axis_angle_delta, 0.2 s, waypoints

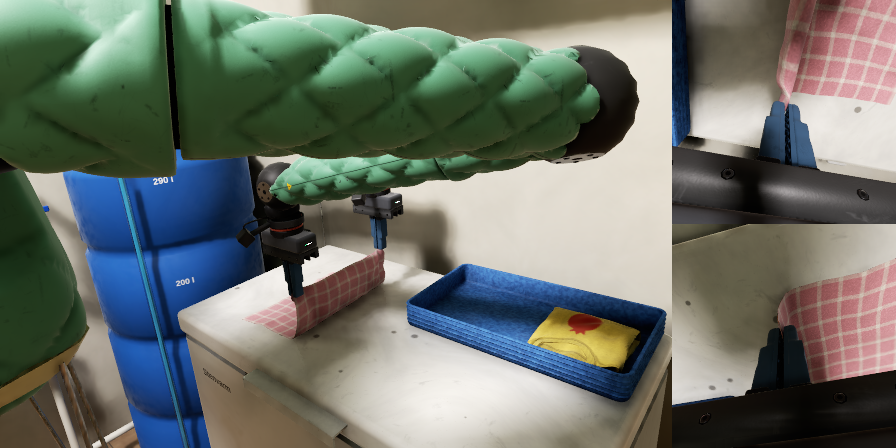R 561 17 111, 1 0 -100, 0 100 0, 2. L 824 16 120, 0 0 -100, 0 100 0, 2. Base. Camera 53 -635 504, 66 68 -31, 69 -72 -10

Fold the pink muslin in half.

right position: 0.0 1.2 -0.1; gripper: 0.5
left position: 0.0 1.3 -0.3; rotation: -0.93 -0.30 -0.23 0.1; gripper: 0.5
base: 0.0 0.0 0.0
